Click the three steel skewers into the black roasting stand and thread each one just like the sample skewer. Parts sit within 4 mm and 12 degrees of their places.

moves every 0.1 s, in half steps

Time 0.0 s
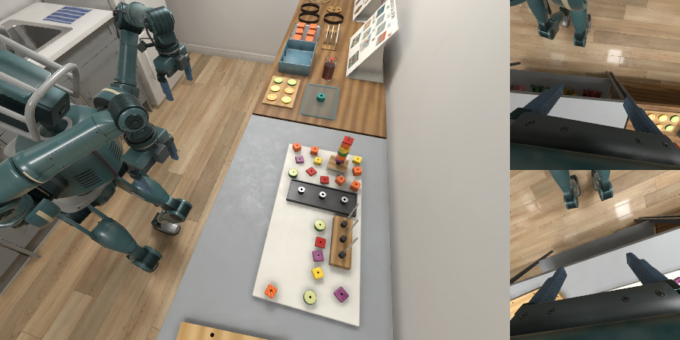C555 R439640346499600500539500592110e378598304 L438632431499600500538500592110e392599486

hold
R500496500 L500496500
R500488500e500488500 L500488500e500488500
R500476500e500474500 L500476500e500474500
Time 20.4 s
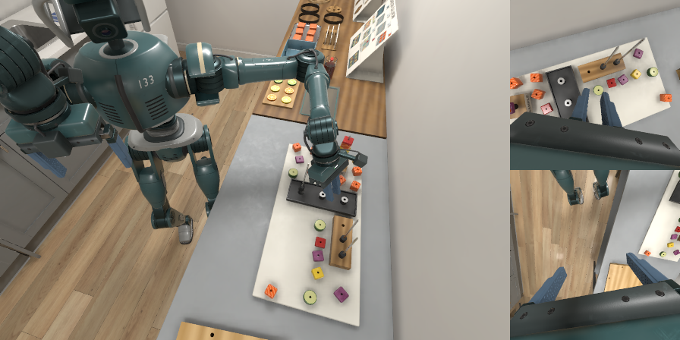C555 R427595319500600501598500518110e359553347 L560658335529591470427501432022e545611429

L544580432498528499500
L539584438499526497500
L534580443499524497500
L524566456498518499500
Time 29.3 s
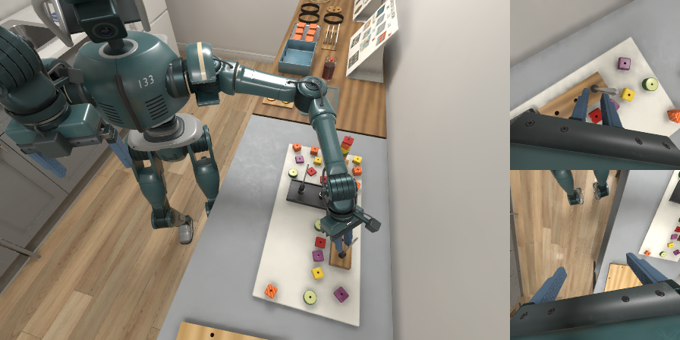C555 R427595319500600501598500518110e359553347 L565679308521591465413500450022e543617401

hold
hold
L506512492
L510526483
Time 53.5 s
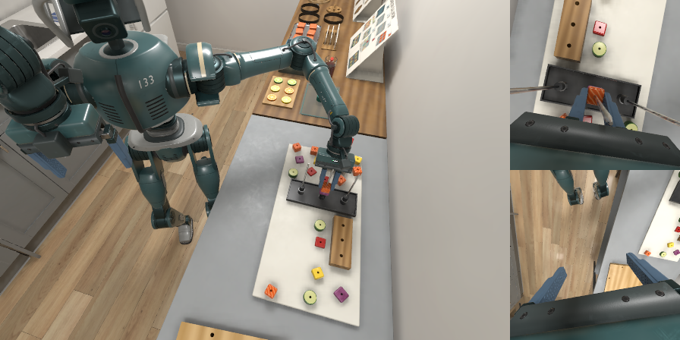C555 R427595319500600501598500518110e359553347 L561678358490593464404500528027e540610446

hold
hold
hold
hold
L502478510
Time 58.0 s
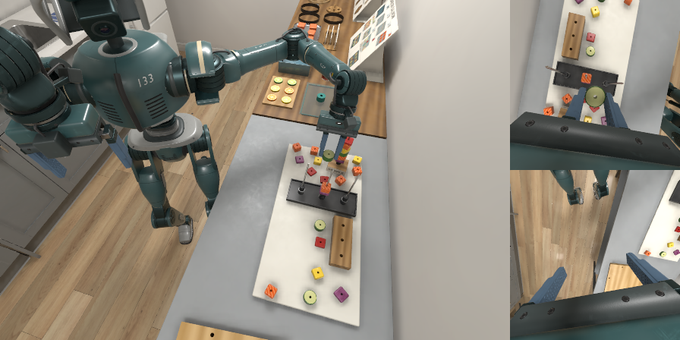C555 R427595319500600501598500518110e359552347 L558648368489593465404499529034e536608456

L534488467
L519500482
hold
L503500499
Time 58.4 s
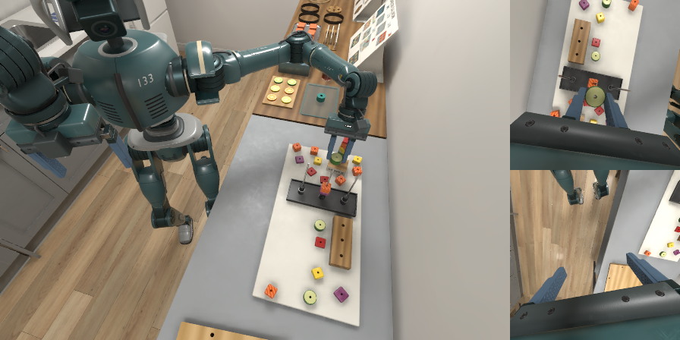C555 R427595319500600501598500518110e359552347 L562647363489593465404500528034e539608451

hold
hold
L494504484
L488508468
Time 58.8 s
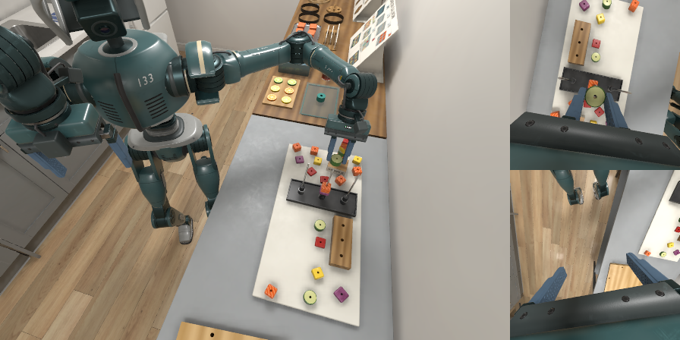C555 R427595319500600501598500518110e359552347 L562647361489593465404500528034e539608450

L489512471
L494514484
L498516495
L500520500
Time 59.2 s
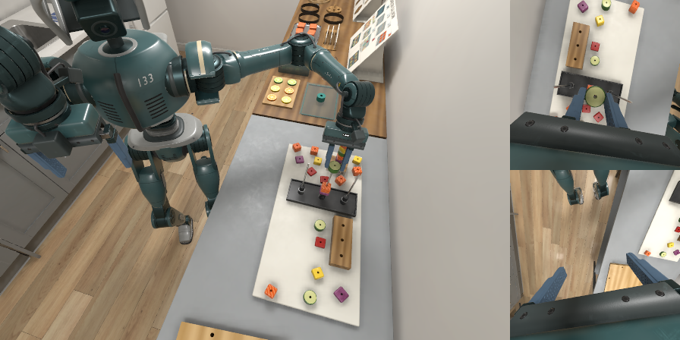C555 R427595319500600501598500518110e359552347 L561650358489593465404500528034e540608447

L500526500
L500534500
L500554500500498500500
L500572500
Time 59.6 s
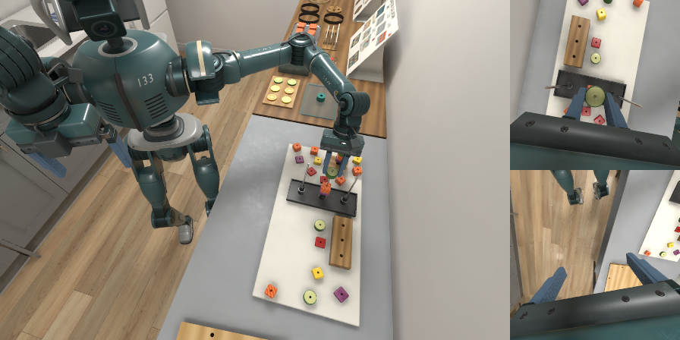C555 R427595319500600501598500518110e359552347 L561659358489593465404500528034e540607448

L500582500
L500578500
L501554503
L500528500500500500519
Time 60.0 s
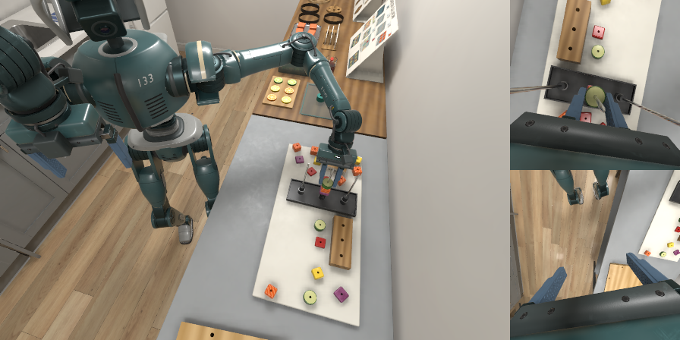C555 R427595319500600501598500518110e359552347 L561673358489593465404500528034e540607447

L500508500
hold
hold
hold
hold
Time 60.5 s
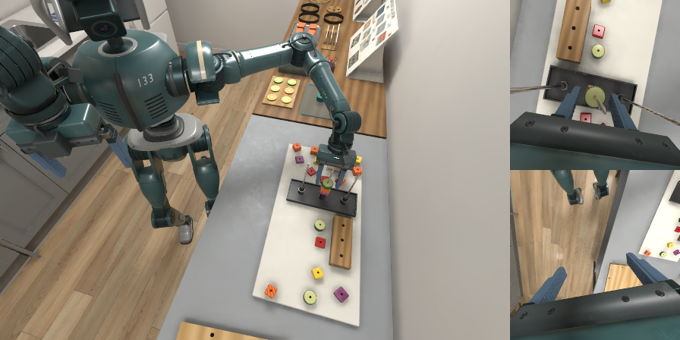C555 R427595319500600501598500518110e359552347 L561674358489593465404499528053e540607446

L499474497
L497452492
L491448467
L482460437
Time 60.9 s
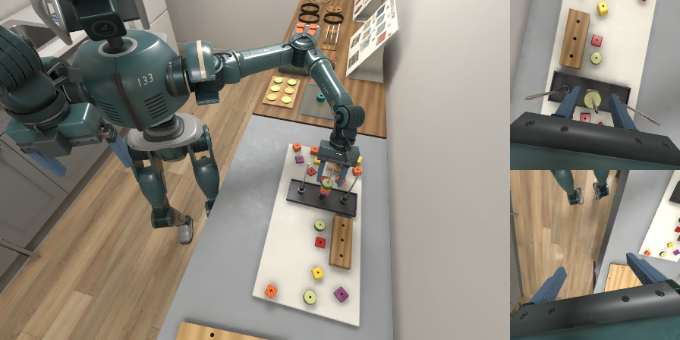C555 R427595319500600501598500518110e359552347 L559665354489593465404500528053e541607445

L476478412
L474494403
L473504400500496500500
L473508400498490499488
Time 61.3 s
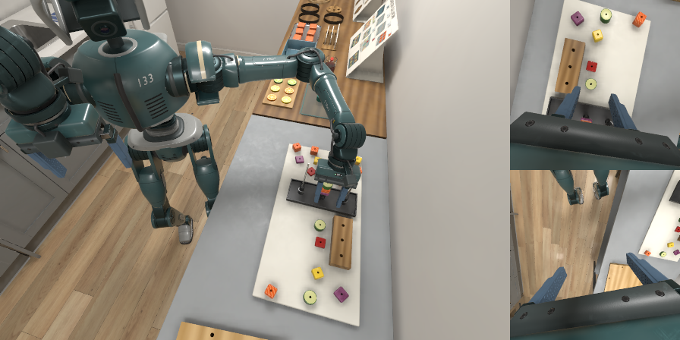C555 R427595319500600501598500518110e359552347 L555664336490593465404499527053e545610429

L473512400498480499500
L473514398500472500500
L476520402500466500500e495508410
L479526405499464497500
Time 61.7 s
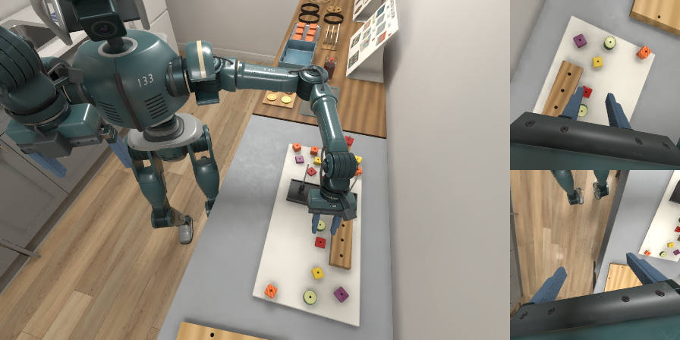C555 R427595319500600501598500518110e359552347 L549668313498593464400500506041e545613410

L483536411499464497500
L486552419498464499500
L496568435500466500500
L504576451500470500500
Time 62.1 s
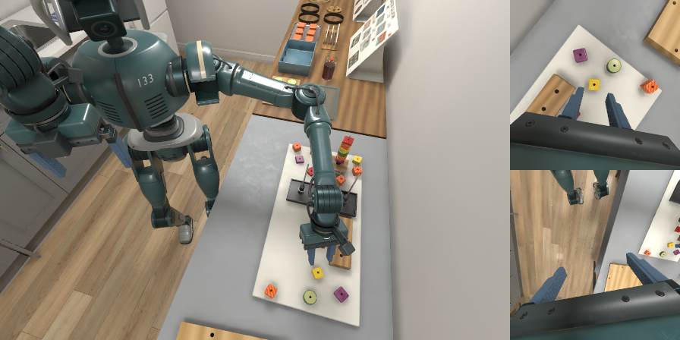C555 R427595319500600501598500518110e359552347 L547679297507593465402500481041e541616393

L508566468498476499500
L507548484498484499500
L505524494
hold
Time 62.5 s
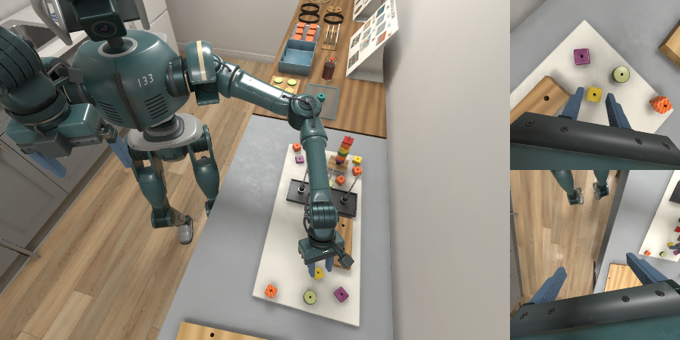C555 R427595319500600501598500518110e359552347 L548687294511593465404500472041e538621387

L500502500
hold
hold
hold
L500518500
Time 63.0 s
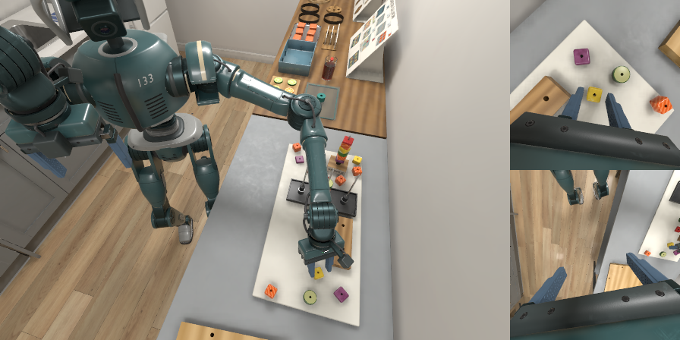C555 R427595319500600501598500518110e359552347 L548688294511593465404500472041e537621387

L499536502501498498500
L497538501
L500526500
L500514500
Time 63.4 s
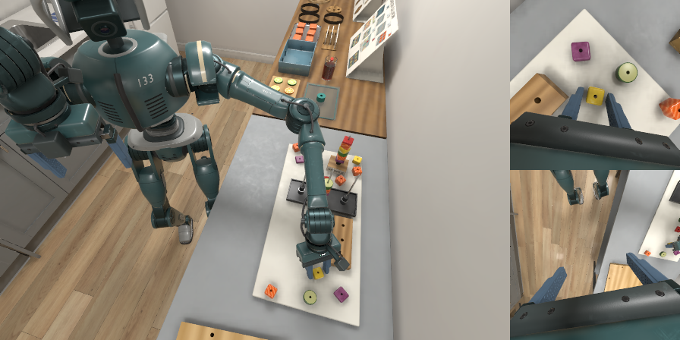C555 R427595319500600501598500518110e359552347 L548695294512593465404501471041e537623385

L500504500
hold
L500498500500500500484
hold
L500500500
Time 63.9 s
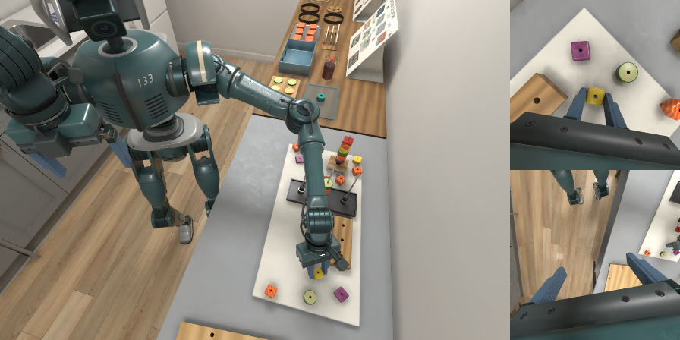C555 R427595319500600501598500518110e359552347 L548695294512593465404501471029e536623385

hold
L500498500
L500490500500500500496
L500476504
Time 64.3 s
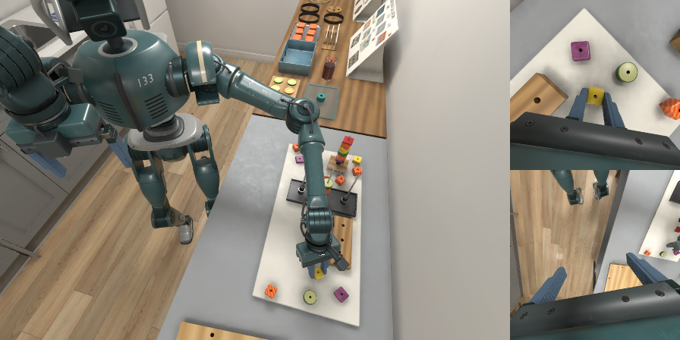C555 R427595319500600501598500518110e359552347 L548694294512593465404501471027e537623386

L493458525
L487446553
L488438571
L496436577
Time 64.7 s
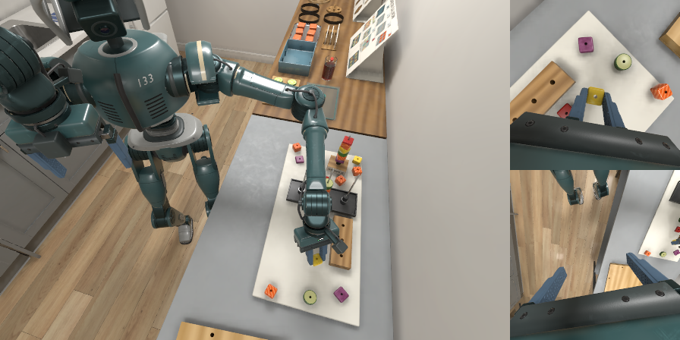C555 R427595319500600501598500518110e359552347 L546684303512593465404501471027e542618396

L506434579
L514434581
L519436581501506503500
L522436578501514503500
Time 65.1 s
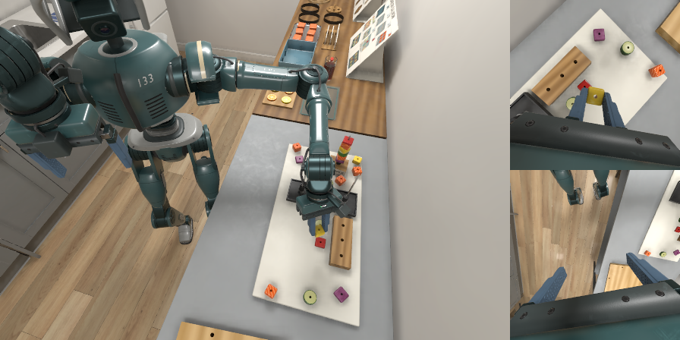C555 R427595319500600501598500518110e359552347 L547672317512593464404501471027e545613414

L526438578502524501500
L528436579502530501500
L528438579502534501500
L528440579500536500500
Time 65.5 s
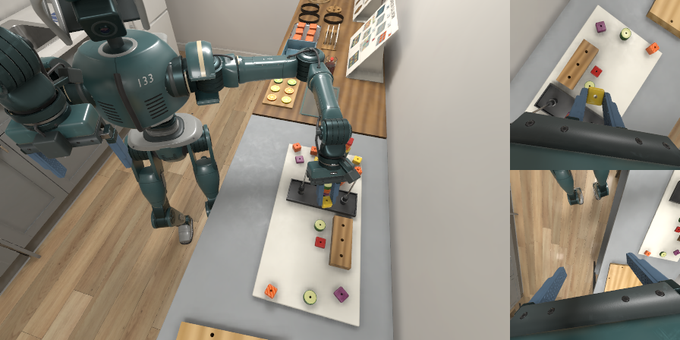C555 R427595319500600501598500518110e359552347 L553658333505593464401501488027e545609431

L528442579500536500500
L529444581500536500500e489500559
L529456581502532501500e485506553
L526472580502528501500e485506548
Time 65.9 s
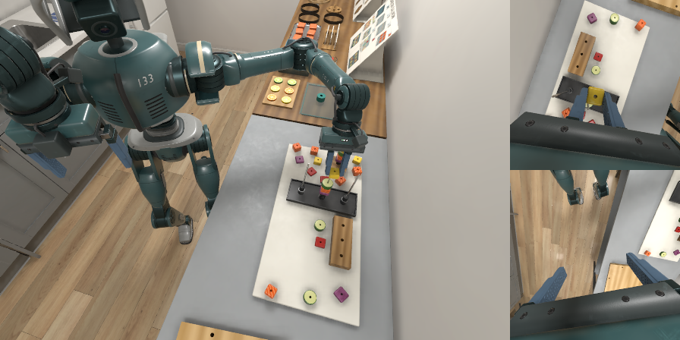C555 R427595319500600501598500518110e359552347 L558646350495593463401501514027e542609443

L520494564502522501500
L512510542500514500500
L505514522500508500500
L501506507
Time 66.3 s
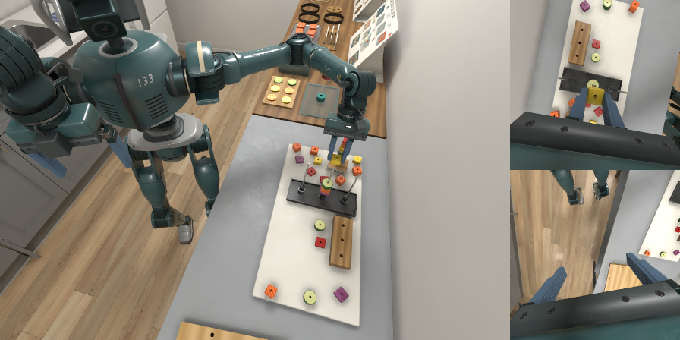C555 R427595319500600501598500518110e359552347 L562646362490593465404500527027e539609450

hold
hold
L496502485500498500500
L493506473
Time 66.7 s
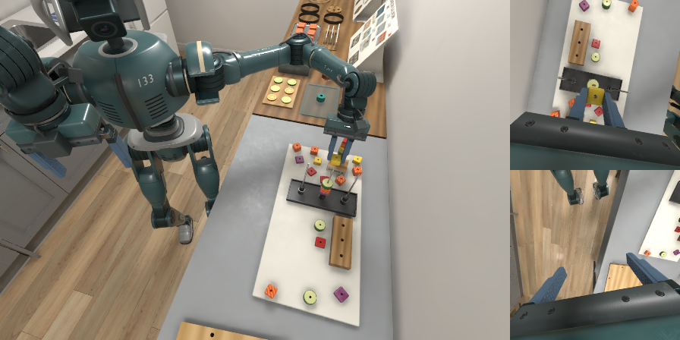C555 R427595319500600501598500518110e359552347 L562646362490593465404500528027e539609449

L494510473
L499512487
L500516496
L500520500
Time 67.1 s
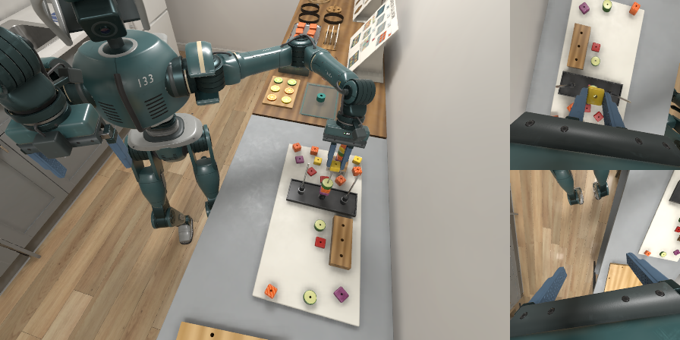C555 R427595319500600501598500518110e359552347 L561649358490593465404500528027e540609447

L500526500
L500532500
L500546500
L500558500
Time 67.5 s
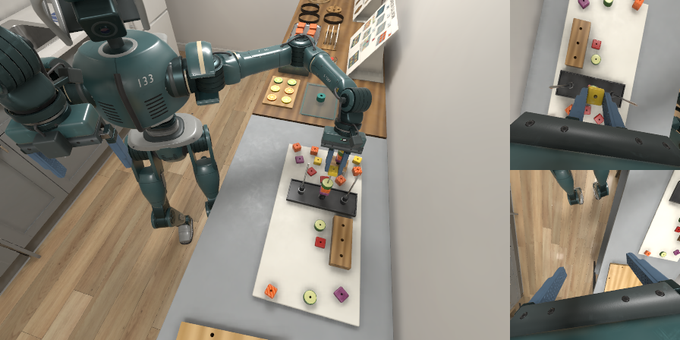C555 R427595319500600501598500518110e359552347 L561656358490593465404500528027e540609448

L499566502
L500562500
L500544500
L500522500500500500519
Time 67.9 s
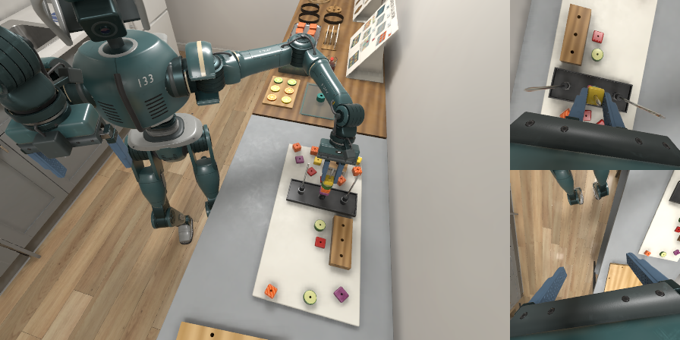C555 R427595319500600501598500518110e359552347 L561668358490593465404500528027e540608447

hold
hold
L500500500
hold
hold
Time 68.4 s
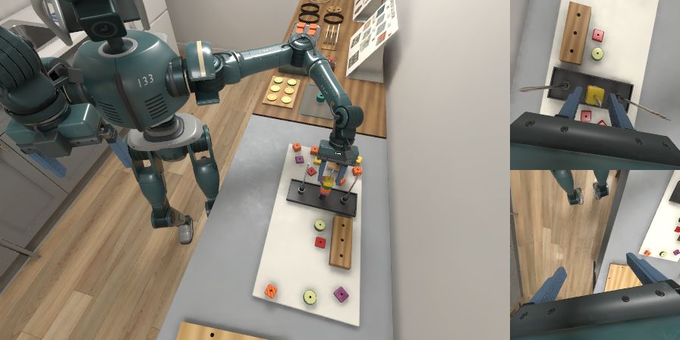C555 R427595319500600501598500518110e359552347 L561669358490593465404500528046e540608447

L500472496499494502500e500506504
L499448487497486501500e499508502
L496454456496480500500
L491478422496476500500
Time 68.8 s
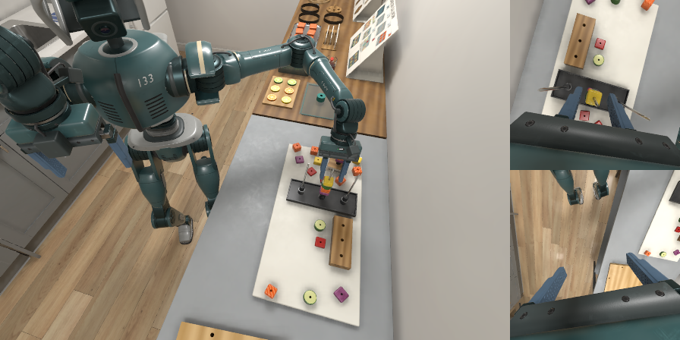C555 R427595319500600501598500518110e359552347 L561661354493592463402500519046e541609446

L488502396495472502500
L488514389493468501500
L488524389491468500500
L490526390492466499497
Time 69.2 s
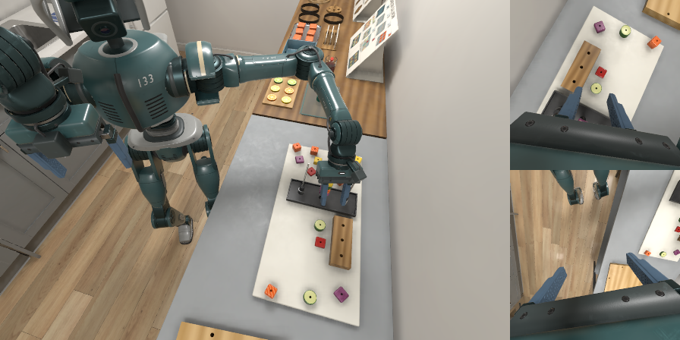C555 R427595319500600501598500518110e359552347 L558663332501591458400500498046e545610429

L490530390492464499500
L490532390492464499500
L492534391493466497500e491510397
L496536391493466497500
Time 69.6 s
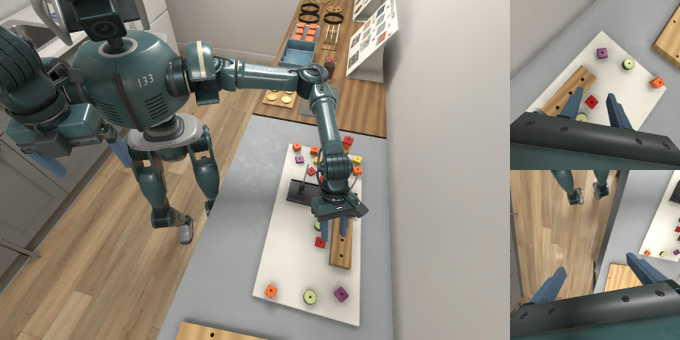C555 R427595319500600501598500518110e359552347 L557670309513588455404500473043e545613409

L502538393491466496500
L508546399493468497500
L520552406494470495500
L530556419495472496500
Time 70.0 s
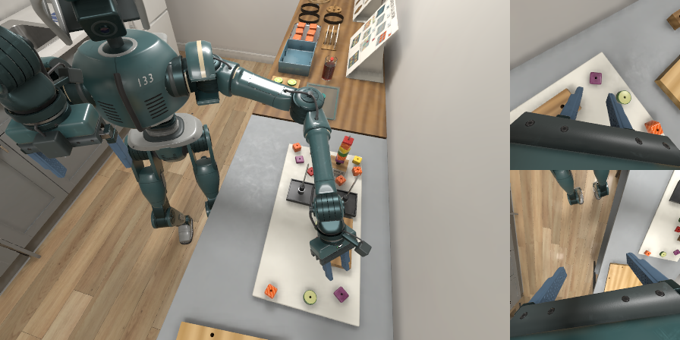C555 R427595319500600501598500518110e359552347 L558679288525586455412500452043e538618386

L531548441495478496500
L525536463497486497500
L516520483
L509506495498498499500
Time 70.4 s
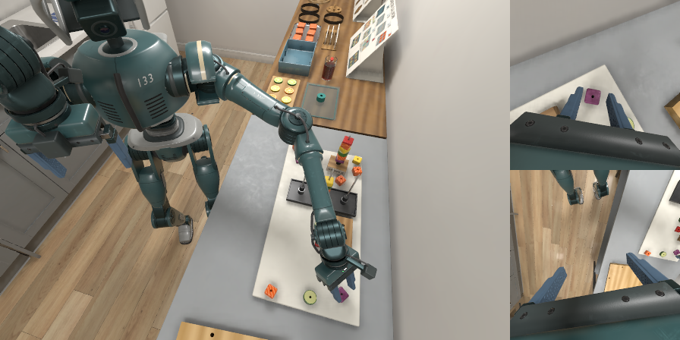C555 R427595319500600501598500518110e359552347 L563687279531585457418501443043e530623374

hold
hold
L500524500
L500546500501500498500
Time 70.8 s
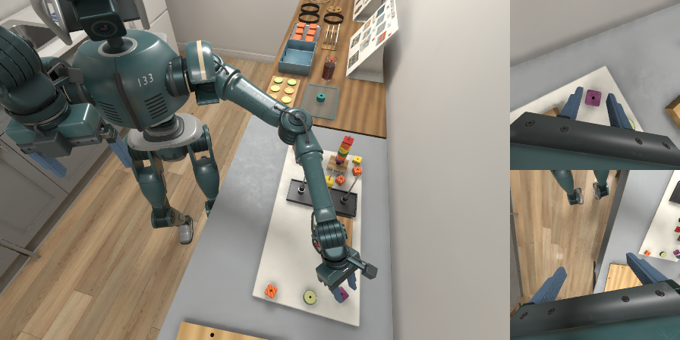C555 R427595319500600501598500518110e359552347 L563687279531584456418500442043e530623374

L498546499
L500528500
L500514500
hold
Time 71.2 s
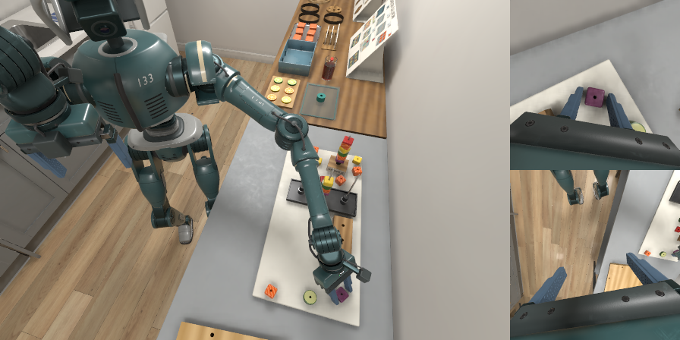C555 R427595319500600501598500518110e359552347 L563695279532584457418501442043e528627373

hold
L500500500500500500484
hold
hold
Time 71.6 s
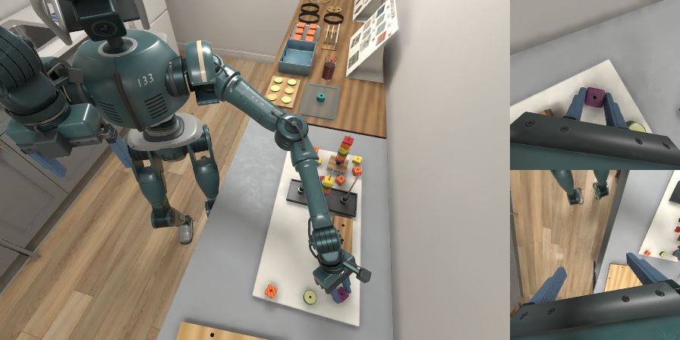C555 R427595319500600501598500518110e359552347 L563695279532584456418501442031e528627373

hold
L500498500
L500488500
L498474504
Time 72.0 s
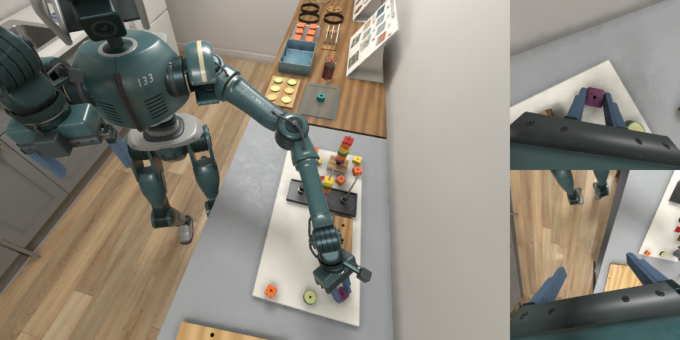C555 R427595319500600501598500518110e359552347 L563694279532584456418501442030e528626373

L486460527
L473450551
L470444572500496500500e554456579
L471444584499490502500
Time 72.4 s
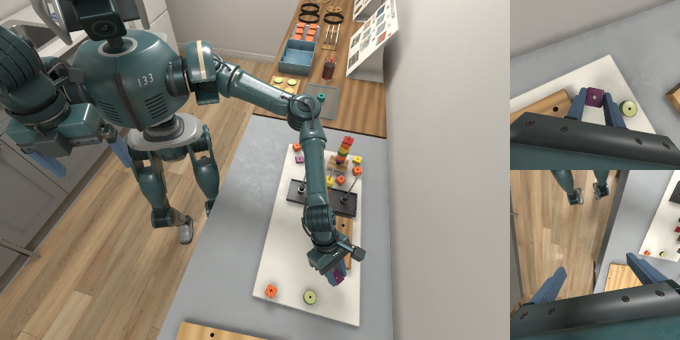C555 R427595319500600501598500518110e359552347 L558683290533584457419501441030e537619385

L473444589499482502500
L475444590502476501500
L475444590502472501500
L477446590502470501500
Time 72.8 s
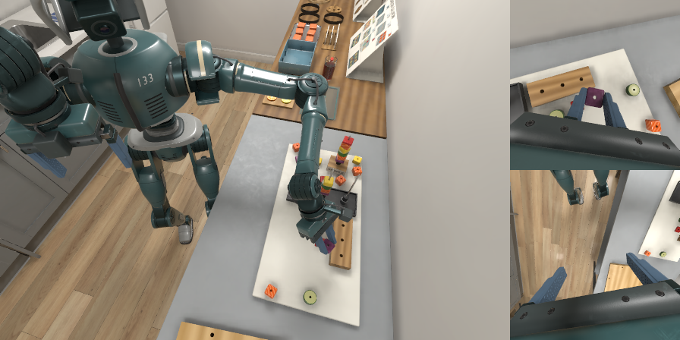C555 R427595319500600501598500518110e359552347 L553671309540584463431501428030e543614401

L479444591500468500500
L479444591502466501500
L477444590502466501500
L476446592502468501500
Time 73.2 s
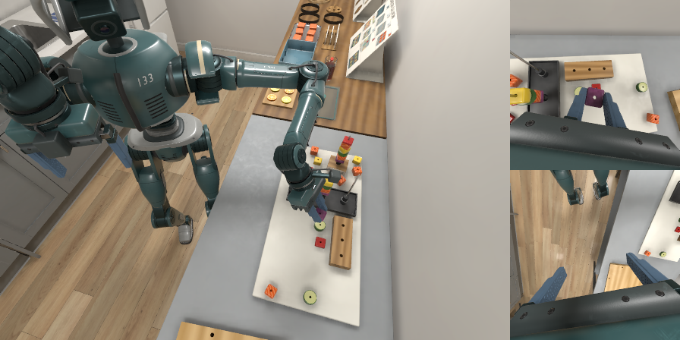C555 R427595319500600501598500518110e359552347 L548660327548584473449501414030e545611413

L478446593500468500500
L477448595500468500500
L477450595502472501500
L477452595502476501500
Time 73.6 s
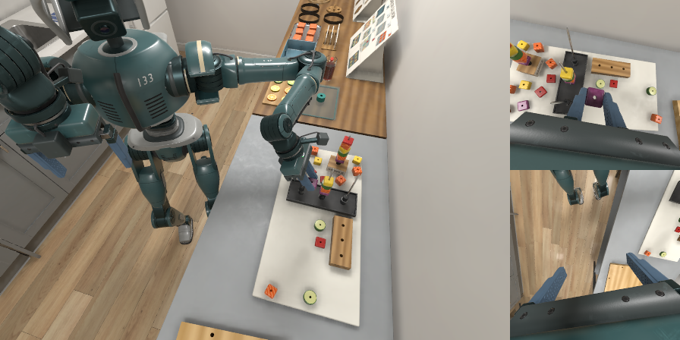C555 R427595319500600501598500518110e359552347 L543649347552583482468500405030e545609424

L476462592
L476476588502494501500
L482496569e491508559
L488510547e493510541
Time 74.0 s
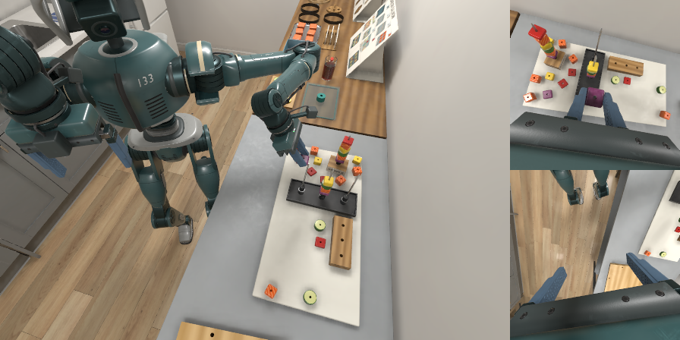C555 R427595319500600501598500518110e359552347 L539645362553583485472500404030e543609437

L494512524
hold
hold
hold
L520502494
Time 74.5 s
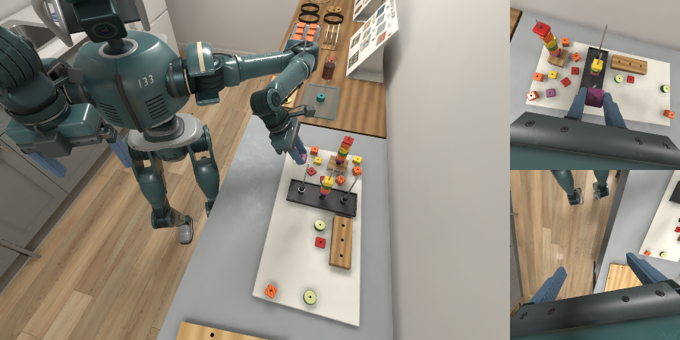C555 R427595319500600501598500518110e359553347 L538646365553584485472501404030e543610440

L537504490
L535508491
L518512495
L505516498
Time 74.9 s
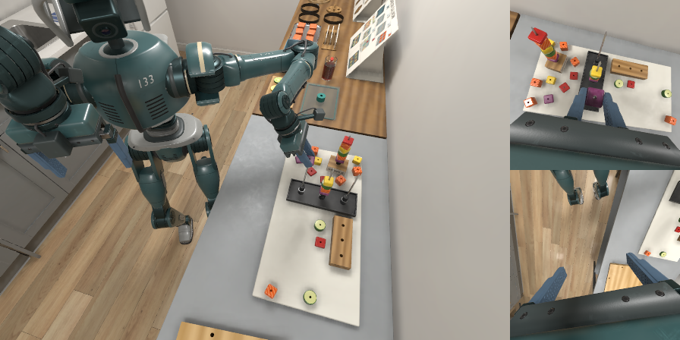C555 R427595319500600501598500518110e359553347 L544648363553584486472501404030e542610441

L502520501
L500526500
L500536500
L500556500
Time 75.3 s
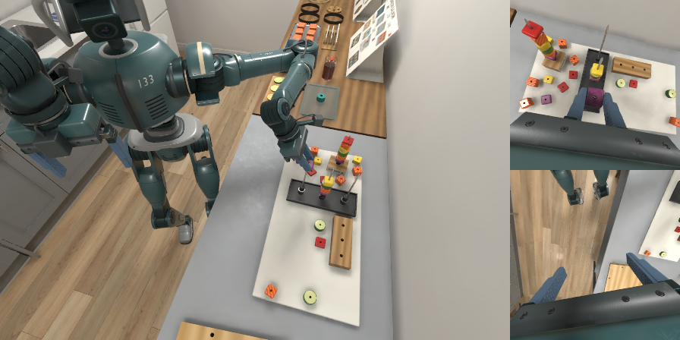C555 R427595319500600501598500518110e359553347 L544653363553584486472501404030e542610441

L500574500
L500584500
L498588499
L500588500
